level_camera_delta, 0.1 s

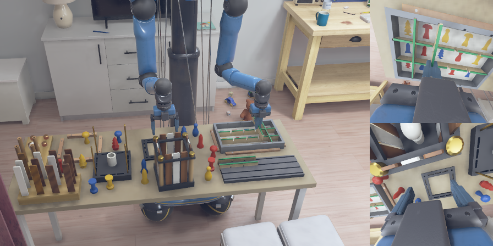R -75 1065 1389, 3 99 -10, -99 2 -14, 94. L 385 1146 1545, 0 100 0, -99 0 -14, 4. Base. Camera 1226, 1 59 81, 100 -1 0

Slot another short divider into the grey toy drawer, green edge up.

L500504500500500500496 B500500500
